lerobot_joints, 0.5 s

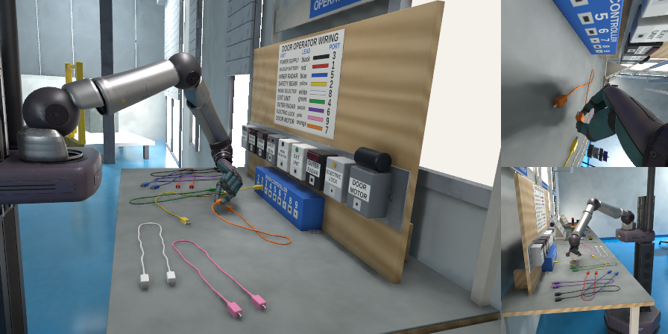R joints -20 70 25 68 119 -99 -86, 502 142 46, -56 -47 -69, 64 -77 0, 4, tips 15 32 124, 16 58 125, 6 45 63, -10 42 56, -22 41 51. Torso joints 720. Base. Camera 227 -926 392, 32 92 -21, 95 -31 6
{"j1.pos": -19.9, "j2.pos": 70.4, "j3.pos": 24.9, "j4.pos": 67.6, "j5.pos": 119.1, "j6.pos": -98.7, "j7.pos": -85.9, "grip.pos": 4, "thumb_x.pos": 15.0, "thumb_y.pos": 32.4, "thumb_z.pos": 123.8, "index_x.pos": 15.8, "index_y.pos": 57.8, "index_z.pos": 125.3, "middle_x.pos": 6.4, "middle_y.pos": 44.7, "middle_z.pos": 62.8, "ring_x.pos": -10.4, "ring_y.pos": 42.4, "ring_z.pos": 56.1, "little_x.pos": -21.7, "little_y.pos": 41.4, "little_z.pos": 51.2, "t1.pos": 719.6, "forward.pos": 0.0, "left.pos": 0.0, "turn_left.pos": 0.0}

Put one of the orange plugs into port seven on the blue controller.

{"j1.pos": -13.3, "j2.pos": 75.5, "j3.pos": 25.8, "j4.pos": 61.4, "j5.pos": 134.5, "j6.pos": -105.6, "j7.pos": -71.3, "grip.pos": 0, "thumb_x.pos": 16.6, "thumb_y.pos": 48.4, "thumb_z.pos": 118.2, "index_x.pos": 18.8, "index_y.pos": 42.2, "index_z.pos": 119.3, "middle_x.pos": 6.3, "middle_y.pos": 44.3, "middle_z.pos": 63.5, "ring_x.pos": -10.1, "ring_y.pos": 42.3, "ring_z.pos": 56.2, "little_x.pos": -21.2, "little_y.pos": 41.2, "little_z.pos": 51.6, "t1.pos": 719.6, "forward.pos": 0.1, "left.pos": 0.0, "turn_left.pos": 0.0}
